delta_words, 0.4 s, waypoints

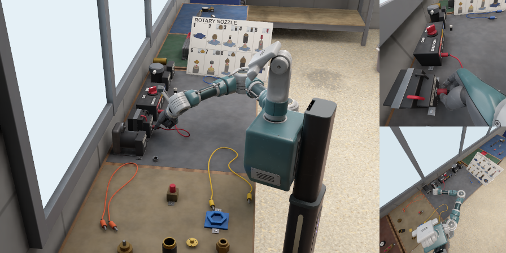R -147 1080 1787, -67 74 -2, 30 30 90, 0, tips 10 44 121, 14 67 126, 7 45 62, -10 43 56, -22 42 51. Base. Camera 1128, 0 52 86, 100 0 0

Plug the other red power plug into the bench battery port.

R left 15 up 4 near 7 tipleft 1t510530482i510454477m500500500r500500500l501499501 B500500500
